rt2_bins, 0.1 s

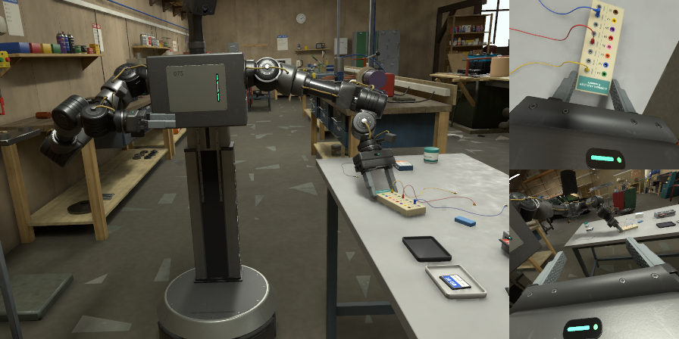R 474 -32 247, -20 98 -7, 98 20 -1, 110. L 532 576 25, 53 17 -83, 31 -95 0, 60. Camera 1648 224 420, -96 -2 -27, 0 100 -4

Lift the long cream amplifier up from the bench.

0 128 128 128 128 128 128 0 128 128 139 128 127 128 151
